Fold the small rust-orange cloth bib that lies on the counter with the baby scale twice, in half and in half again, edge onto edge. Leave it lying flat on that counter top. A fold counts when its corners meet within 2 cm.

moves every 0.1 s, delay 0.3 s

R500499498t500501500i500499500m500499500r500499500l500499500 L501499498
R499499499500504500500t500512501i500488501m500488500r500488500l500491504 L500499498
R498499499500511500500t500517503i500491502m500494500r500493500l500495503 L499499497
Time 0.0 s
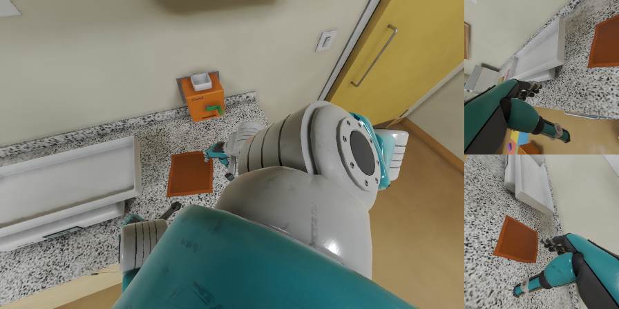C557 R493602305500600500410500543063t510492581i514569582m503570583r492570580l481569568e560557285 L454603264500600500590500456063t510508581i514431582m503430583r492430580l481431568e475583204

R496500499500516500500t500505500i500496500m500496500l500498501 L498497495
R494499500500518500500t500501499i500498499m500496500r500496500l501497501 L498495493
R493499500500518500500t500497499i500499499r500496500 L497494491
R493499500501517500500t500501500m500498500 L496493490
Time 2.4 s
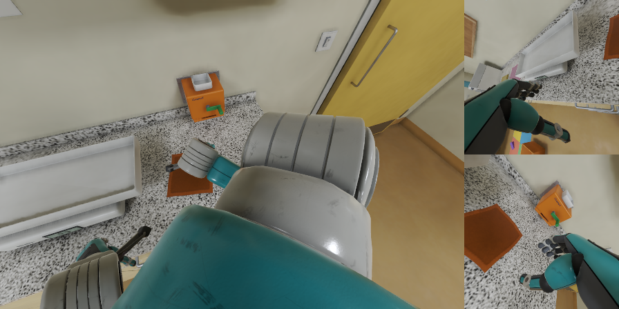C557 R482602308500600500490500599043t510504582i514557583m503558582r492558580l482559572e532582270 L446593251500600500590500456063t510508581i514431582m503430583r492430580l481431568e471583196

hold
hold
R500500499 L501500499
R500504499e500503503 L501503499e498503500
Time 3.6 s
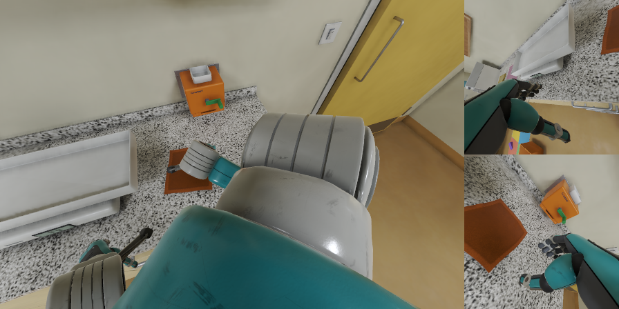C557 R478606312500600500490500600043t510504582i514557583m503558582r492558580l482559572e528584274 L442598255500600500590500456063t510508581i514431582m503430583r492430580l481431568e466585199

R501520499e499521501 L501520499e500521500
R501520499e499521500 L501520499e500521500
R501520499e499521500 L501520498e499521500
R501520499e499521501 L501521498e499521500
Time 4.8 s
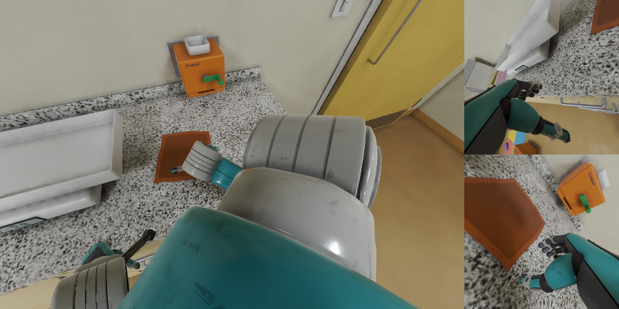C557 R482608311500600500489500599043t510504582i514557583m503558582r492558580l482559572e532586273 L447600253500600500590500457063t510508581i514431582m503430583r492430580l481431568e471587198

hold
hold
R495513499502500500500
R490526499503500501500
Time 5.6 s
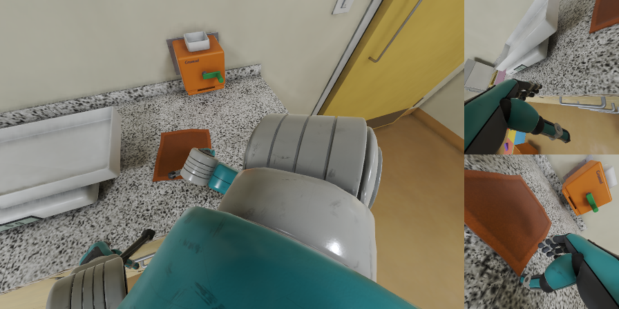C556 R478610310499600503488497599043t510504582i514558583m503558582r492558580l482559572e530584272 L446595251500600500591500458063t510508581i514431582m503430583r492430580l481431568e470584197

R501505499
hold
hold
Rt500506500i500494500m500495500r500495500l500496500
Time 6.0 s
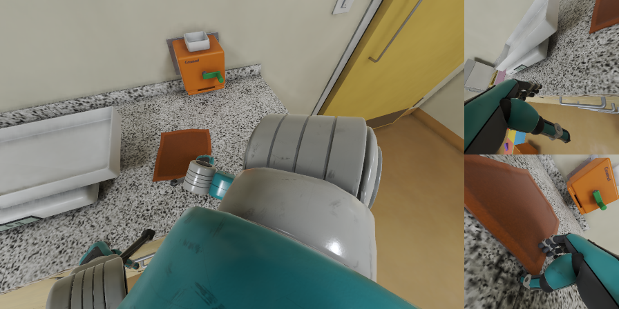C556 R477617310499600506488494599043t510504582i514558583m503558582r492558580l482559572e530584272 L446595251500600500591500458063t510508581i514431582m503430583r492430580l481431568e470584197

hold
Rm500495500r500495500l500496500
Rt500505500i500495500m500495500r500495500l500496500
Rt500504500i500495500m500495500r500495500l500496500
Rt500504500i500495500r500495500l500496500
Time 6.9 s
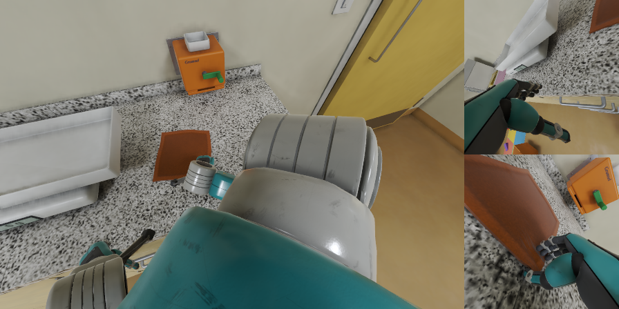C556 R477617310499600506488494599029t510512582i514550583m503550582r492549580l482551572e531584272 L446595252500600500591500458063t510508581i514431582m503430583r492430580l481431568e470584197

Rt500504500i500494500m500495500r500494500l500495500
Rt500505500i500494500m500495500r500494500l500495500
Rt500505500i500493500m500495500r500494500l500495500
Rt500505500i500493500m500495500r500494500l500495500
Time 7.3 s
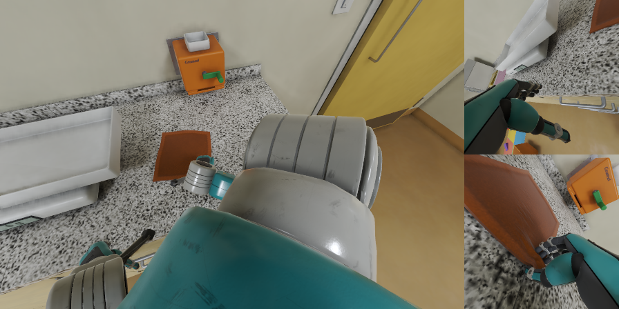C556 R477617310499600506488494599021t510515582i514547583m503546583r492543581l482546572e531584272 L446595251500600500591500458063t510508581i514431582m503430583r492430580l481431568e470584197

Rt500505500i500492499m500495500r500494499l500494500
Rt500506500i500491499m500495500r500493499l500494500
Rt500507500i500491499m500494500r500494499l500494500
Rt500508500i499495499m500494500l501494500
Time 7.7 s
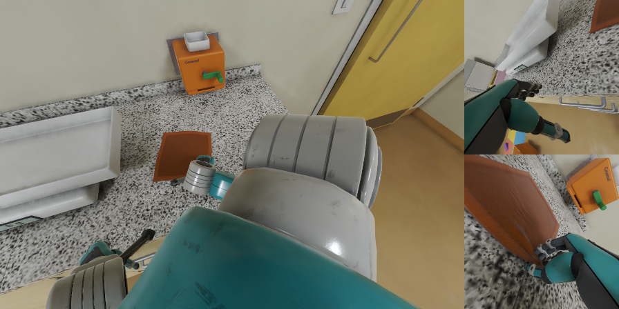C556 R477617310499600506488494599011t510520582i514541584m503541583r492536581l482540572e531584272 L446595251500600500591500458063t510508581i514431582m503430583r492430580l481431568e470584197

Rt500510499i499497499m500493499
Rt500507498i499498499m500495499
Rt501516495i499490496m500494497
Rt502523492i499486495m501492496
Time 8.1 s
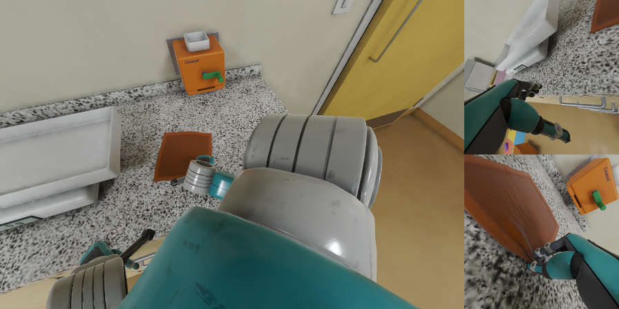C556 R477617310499600506488494599005t510522584i514536584m503537584r491530580l481533573e530584272 L446595252500600500591500458063t510508581i514431582m503430583r492430580l481431568e470584197

Rt502527489i499484493m501491495
Rm501491496
R501499499
R500495500
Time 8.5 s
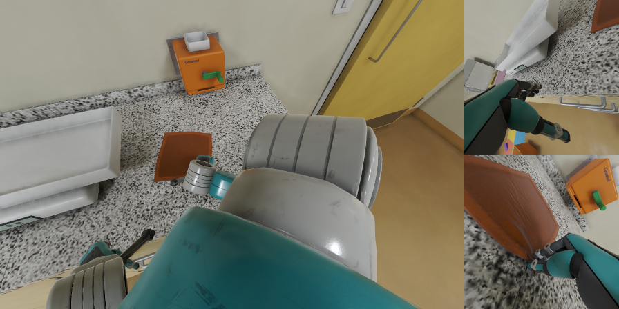C556 R477617310499600506488494599003t510523584i513535583m502536584r491529580l483530572e531584272 L446595252500600500591500458063t510508581i514431582m503430583r492430580l481431568e470584197

R500491502
R500488503
R501489503
hold
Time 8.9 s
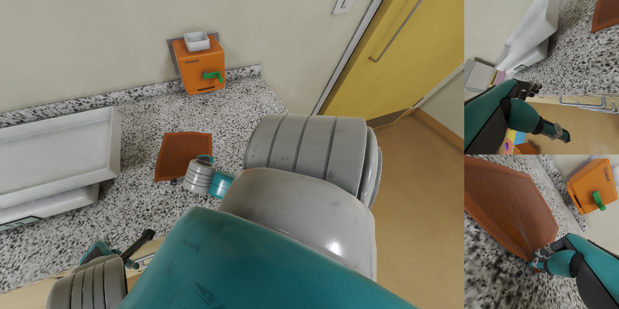C556 R477616310499600506488494599001t510525584i514536584m503536584r491529580l483530572e530584272 L446595252500600500591500458063t510508581i514431582m503430583r492430580l481431568e470584197

hold
hold
hold
R500490503
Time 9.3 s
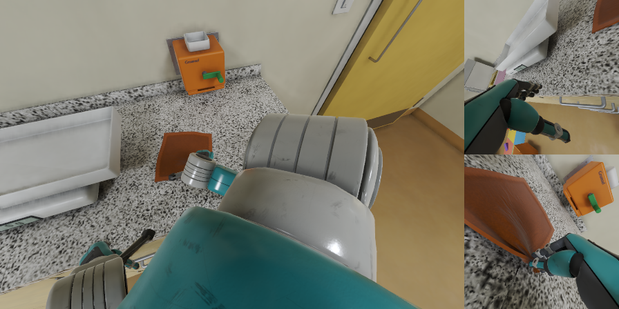C556 R477612311499600506488494599001t510525584i514536584m503536584r491529580l483530572e530583273 L446595251500600500591500458063t510508581i514431582m503430583r492430580l481431568e470584197

R500481508499501500500
R500479515498502500500
R500483521
R500488527499501500500
R500494531499502500500
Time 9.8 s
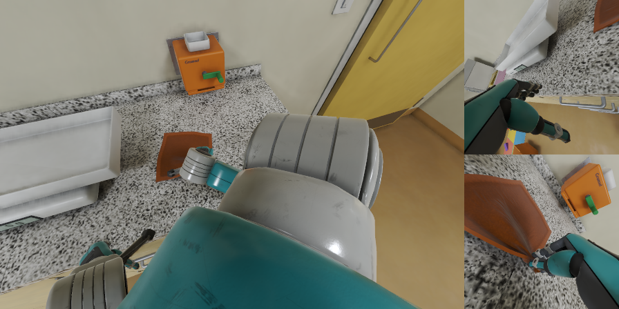C556 R477608313499600505488495599001t510525584i514536584m503536584r491529580l483530572e529584275 L446595252500600500591500458063t510508581i514431582m503430583r492430580l481431568e470584197

R500501532499502500500
R499507531499501500500
R499513528499501500500
R500517524499501500500
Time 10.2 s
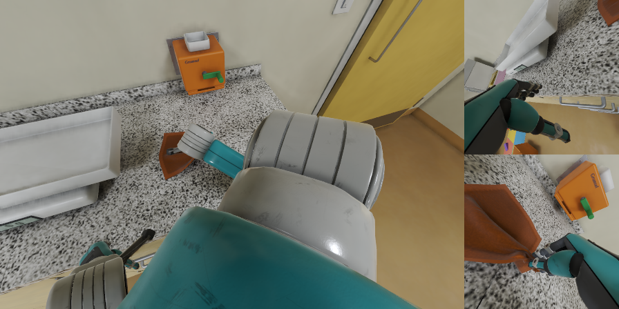C556 R476604324499600503491497600001t510525584i514536584m503536584r491529580l483530572e525583282 L446595251500600500591500458063t510508581i514431582m503430583r492430580l481431568e470584197

R500521517499502500500
R501521510
R501514504
R501505500500500500500
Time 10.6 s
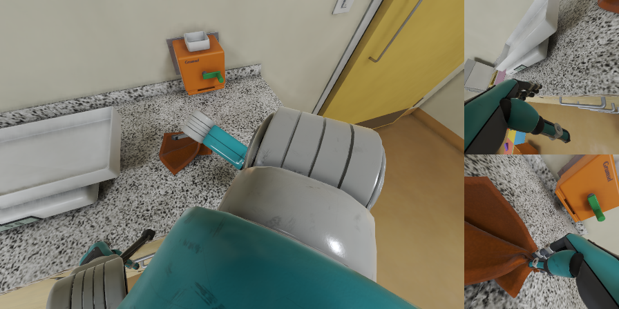C556 R475609337500600501492499600001t510525584i514535584m503536584r491529580l483530572e521581288 L446595251500600500591500458063t510508581i514431582m503430583r492430580l481431568e470584197

hold
R500500499
Ri499485494l499501500
Rt502516494i500492497m500497497r499505501l498505501
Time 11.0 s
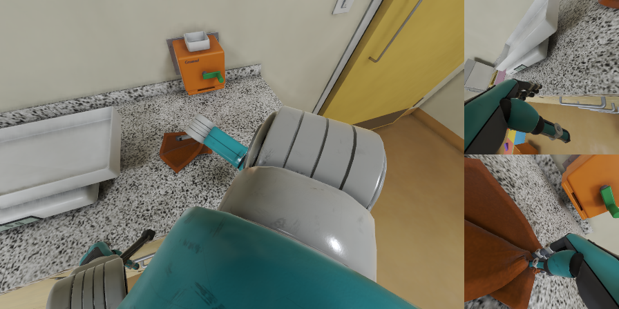C556 R475615340500600500494500600001t510525584i514535584m503536584r492529580l483530572e520581289 L446595251500600500591500458063t510508581i514431582m503430583r492430580l481431568e470584197

Rt501499499i501506500m500507499r498514502l497515502
Rt500488499i500516501m500514499r500520501l499520500
Rt500486498i499516499m500514499r500516500l500518499
Rt500485498i499514497r501508499l501510498
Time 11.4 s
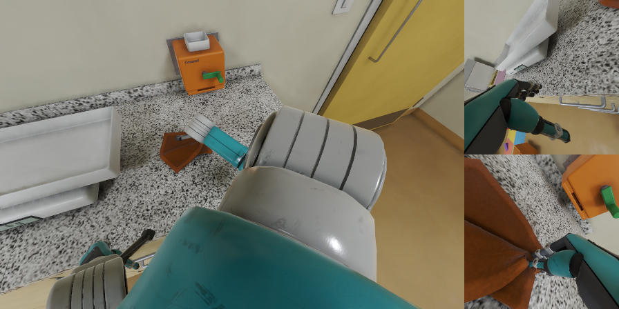C556 R475615340500600500494500600001t510525584i514535583m503536584r491529580l483530572e519581289 L446595251500600500591500458063t510508581i514431582m503430583r492430580l481431568e470584197

Ri500506498r501505499l501505499
Rt500498500i500501500m500501500l500503499
hold
R500498499t500507500i500497500m500499500r500496500l500496500
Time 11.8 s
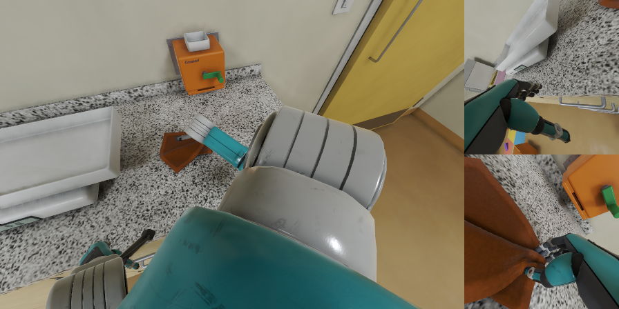C556 R475615340500600500494500600027t510512582i514550583m503550583r491548581l481550573e519581289 L446595251500600500591500458063t510508581i514431582m503430583r492430580l481431568e470584197

R500496501t500501500i500499500r501500500l500501500
R500494502r500501500l500501500
R501490502i500501500
R501483500e502496507
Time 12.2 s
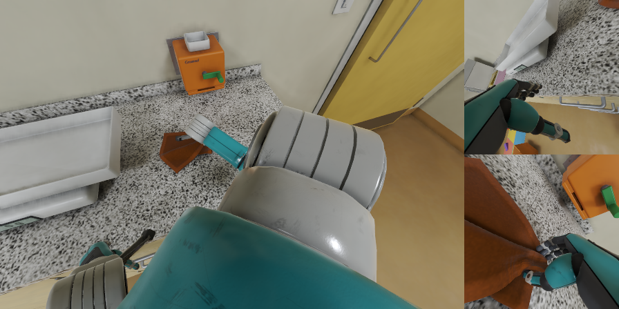C556 R475615340500600500494500600030t510511582i514551583m503551583r492550580l482552572e519581289 L446595251500600500591500458063t510508581i514431582m503430583r492430580l481431568e470584197

R500477497
R494476489500499500500
R486479478500497500500m500501500
R479485466500496500500
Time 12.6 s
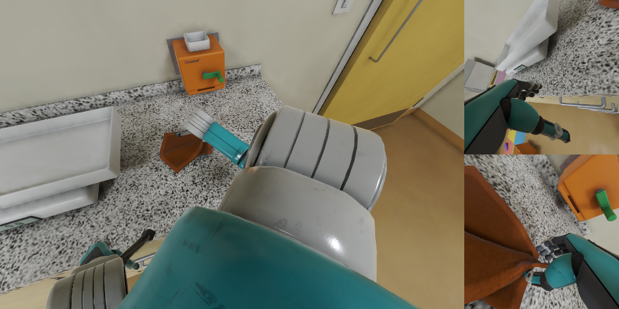C556 R475611341500600500494500600030t510511582i514551583m503550583r492551580l481553572e520580290 L446595251500600500591500458063t510508581i514431582m503430583r492430580l481431568e470584197

R473490458500496500500
R471496455500496500500
R472502456500497500500
R478507465500497500500
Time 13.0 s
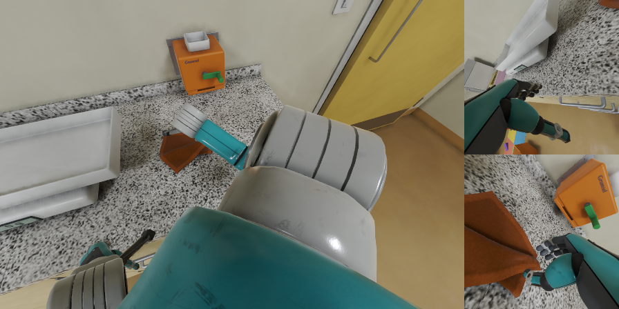C556 R470603333500600500490500600030t510511582i514551583m503551583r492551580l481553572e517581289 L446595251500600500591500458063t510508581i514431582m503430583r492430580l481431568e470584197

R485510477500496501500
R493507488
hold
hold
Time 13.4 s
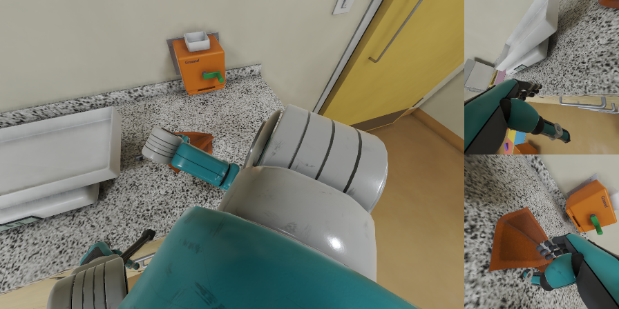C556 R459603316500600500486500599030t510511582i514551583m503551583r492551580l481553572e511583282 L446595251500600500591500458063t510508581i514431582m503430583r492430580l481431568e470584197

hold
R498510500501502500500t500491500i500509500m500509500r500509500l500509499
R495521501503504500500e495500500
R495525500504505500500m500507500e496499502
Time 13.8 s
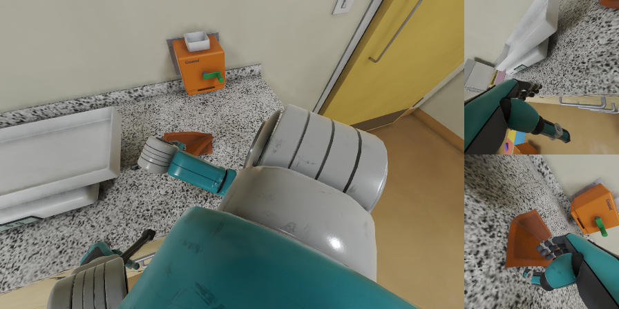C556 R457605313499600500483500599030t510511582i514551583m503551583r492551580l481553572e510584280 L446595251500600500591500458063t510508581i514431582m503430583r492430580l481431568e470584197

R497522500504505500500t500497500e497499504
R500516499e498499503
R501510499
hold
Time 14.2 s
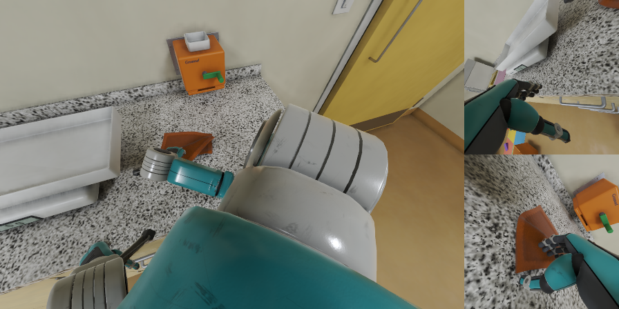C556 R455613313500600504489496599047t510503582i514559583m503560583r492560580l481561571e510584280 L446595251500600500591500458063t510508581i514431582m503430583r492430580l481431568e470584197

hold
hold
R501500501t500506500i500495500m500495500r500495500l500492501
R501500502
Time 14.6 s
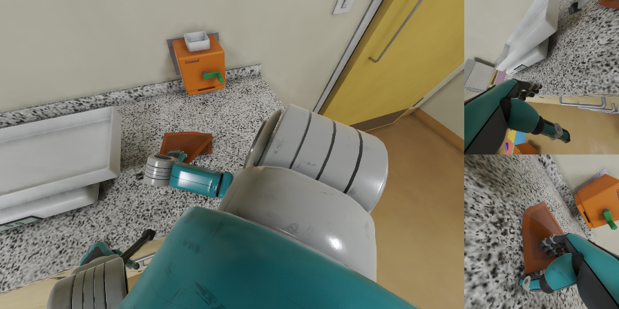C556 R455617313500600505490495599048t510502582i514560583m503560583r492560580l481562571e510584281 L446595251500600500591500458063t510508581i514431582m503430583r492430580l481431568e470584197

R500499503t500506500i500495500m500495500r500495500
R500499502t500505500i500495500m500495500r500495500l500495500
R501500502t500505500i500495500m500495500r500495500l500495500
R501500502t500505500i500495500m500495500r500495500l500495500
R500499502t500504500i500495500m500495500r500495500l500495500
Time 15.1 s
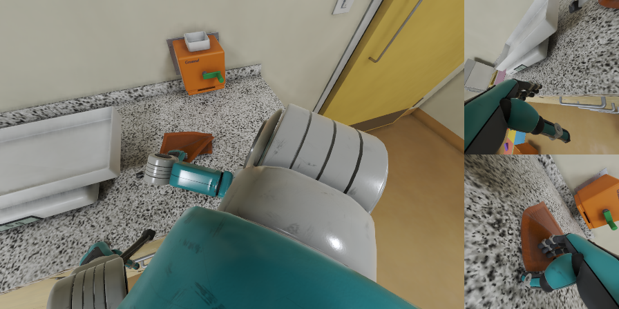C556 R455617314500600505490495599039t510507582i514556583m503556583r492555580l481554572e509584281 L446595251500600500591500458063t510508581i514431582m503430583r492430580l481431568e470584197

R500500502t500504500i500495500m500495500r500495500l500495500
R501500503t500504500i500495500m500495500r500495500l501495500
R501500503t500504500i500495500m500495500r500495500l501495500
R500500502t500504500i500495500m500495500r500495500l500495500
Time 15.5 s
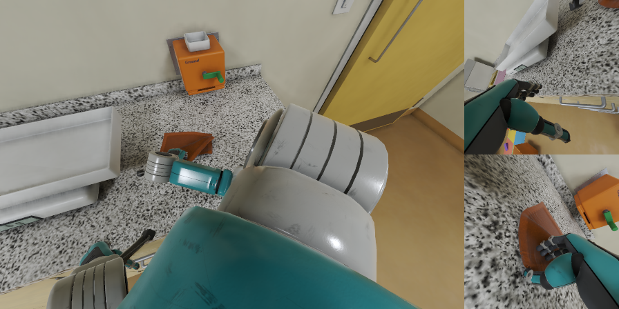C556 R455617316500600505490495599028t510512582i514550583m503550583r492550580l481548572e509583282 L446595251500600500591500458063t510508581i514431582m503430583r492430580l481431568e470584197

R500500502t500504500i500495500m500495500r500495500l500495500
R501500502t500504500i500495500m500495500r500495500l500495500
R501500502t500504500i500495500m500495500r500495500l500495500
R501500501t500505500i500495500m500495500r500494500l500495500
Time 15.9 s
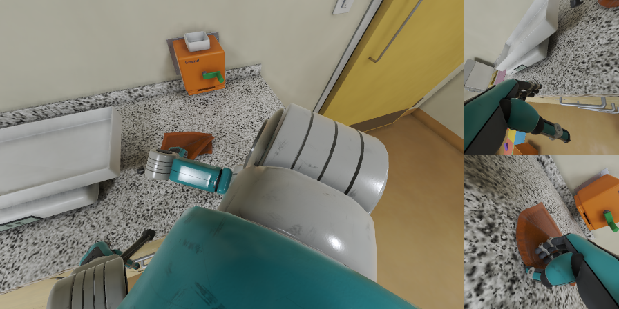C556 R455617317500600505490495599018t510516582i514544583m503544582r492543580l482542572e509583283 L446595251500600500591500458063t510508581i514431582m503430583r492430580l481431568e470584197

R501500501t500505500i500495500m500495500r500494500l500495500
Rt500506500i500494500m500495500r500494500l501495500
R501499500t500507500i500494500m500495500r500494500
R500496500t500508499i500493498m500494499r500495499
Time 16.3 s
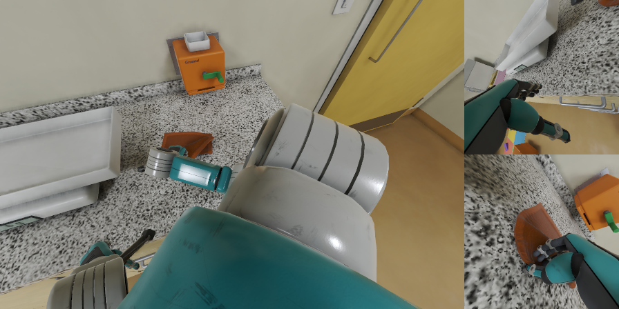C556 R454617318500600505490495599009t510520582i514539583m503539583r492537581l481535572e509583283 L446595251500600500591500458063t510508581i514431582m503430583r492430580l481431568e470584197

R500491500t500510499i500493498m500494500
R501486501t500509498m500494499
R501484503
R501489502t501507498i499498499m500498499
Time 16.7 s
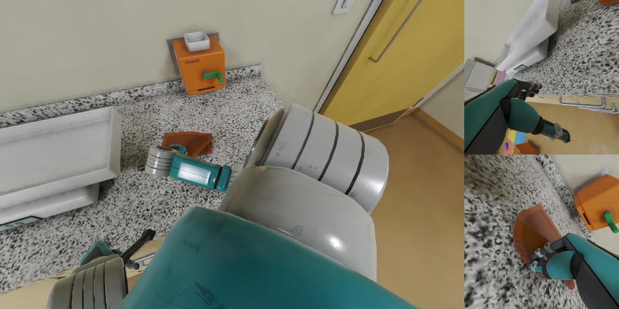C556 R454616319500600505490495599000t510524583i514533583m503534583r491530581l482531572e508583284 L446595251500600500591500458063t510508581i514431582m503430583r492430580l481431568e470584197

R501495500t502513496i499495498m501497498
Rt502518494i498492497m501495498
Rt503520492i498491496m501494497
hold
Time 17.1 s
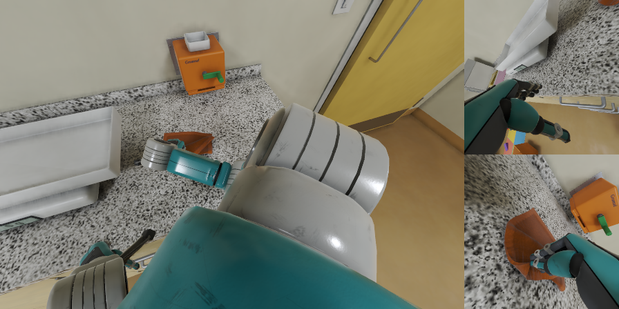C556 R454611320500600505490495599000t509527583i515531582m502530583r491529580l482530572e508582285 L446595251500600500591500458063t510508581i514431582m503430583r492430580l481431568e470584197

Rt501500500i499501500m501501499r500503500l500502500
Rt501497500l499503500
hold
hold
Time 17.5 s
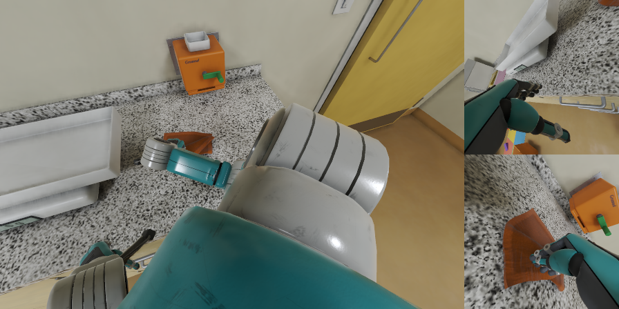C556 R454611320500600505490495599000t509533582i515530582m502530584r491529580l482530572e508582285 L446595251500600500591500458063t510508581i514431582m503430583r492430580l481431568e470584197

Rt501502499i501499500m500499499l500501500
Rt501503499
Rt501502499i501500500
Rt500500499i500501500m500499500
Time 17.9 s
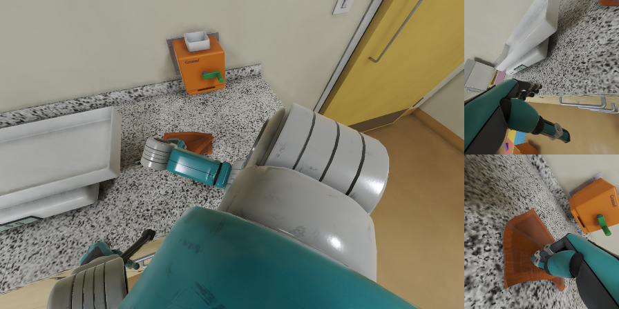C556 R454611320500600505490495599000t509531581i514531582m503532583r491532580l482533572e508582285 L446595251500600500591500458063t510508581i514431582m503430583r492430580l481431568e470584197

hold
Ri500501500
Rt500502499i501501500
hold
hold
hold
hold
Rt499502499
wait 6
Ri501501500
hold
hold
Ri501502501
hold
hold
hold
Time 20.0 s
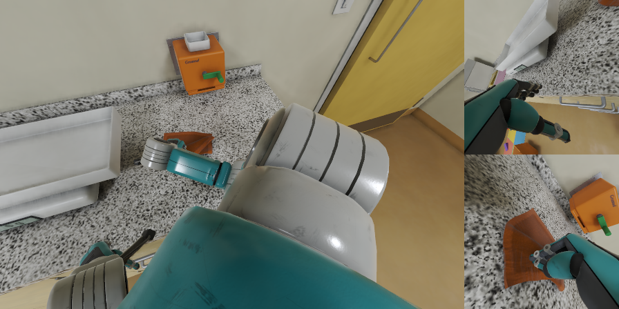C556 R454611320500600505490495599000t509531580i516530582m502532583r491532580l482534572e508582285 L446595251500600500591500458063t510508581i514431582m503430583r492430580l481431568e470584197

hold
hold
hold
hold
Ri499500500
hold
hold
hold
hold
hold
hold
Rt498502499i500499500
Rm500499499
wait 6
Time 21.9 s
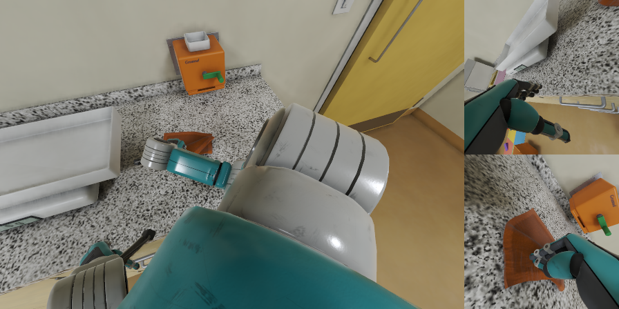C556 R454611320500600505490495599000t509531580i516531582m502532583r491532580l482534572e508582285 L446595251500600500591500458063t510508581i514431582m503430583r492430580l481431568e470584197

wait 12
Ri499499499
hold
hold
Rt499502499
R500499498t499500500i500500501m500501500r500503501l500502500
R500499497500501500500t498488503i501510503m499511502r499512502l497510502
R501499496t498474502i501522503m499522501r499522501l499520501
R501499496t498470501i500527500m500525500r500524500l500521500
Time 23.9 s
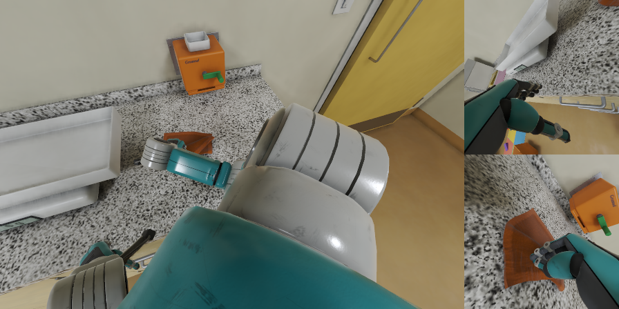C556 R454611320500600505490495599000t509532580i515531582m502532583r491532580l482534572e508582285 L446595251500600500591500458063t510508581i514431582m503430583r492430580l481431568e470584197

R501499495t500479499r501516499l501515498
R501500495t501490499i498510498m501509499r501509499l501509498
R501500494m501503499l501505498
R501500494t501499500
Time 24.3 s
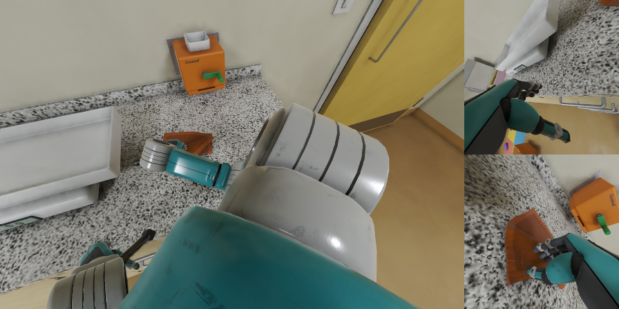C556 R454611319500600505491495599029t507511583i516550585m501551584r490551582l480552574e508582284 L446595251500600500591500458063t510508581i514431582m503430583r492430580l481431568e470584197

R501500495t501500500l501502499
R501502495
R500504495t501500500
R500506495t501500500
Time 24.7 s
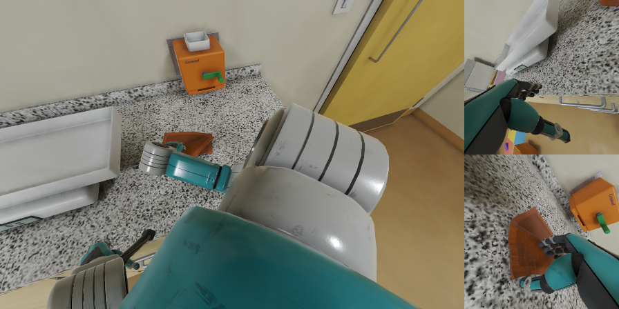C556 R455611317500600505491495599048t508501582i514560583m502560583r491560581l482559572e508583283 L446595251500600500591500458063t510508581i514431582m503430583r492430580l481431568e470584197

R501508497
R502509498t501501500
R501508499
R501507499t501500500
